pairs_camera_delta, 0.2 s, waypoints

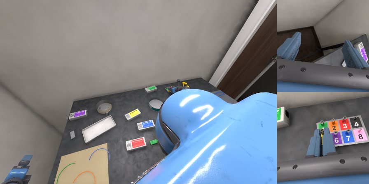R 346 -33 1012, -29 -9 95, 94 -23 26, 8. L -557 368 435, -64 10 76, 26 -90 34, 94. Base. Head -46 41. Camera 694, 0 -75 -66

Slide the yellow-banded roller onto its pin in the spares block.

R: position x=+0 y=+2 z=+2 grip=-8 | L: position x=+0 y=+0 z=+0 | base forward=+0 left=+0 turn_left=+0.0 | head pan=+0.1 tilt=+0.0
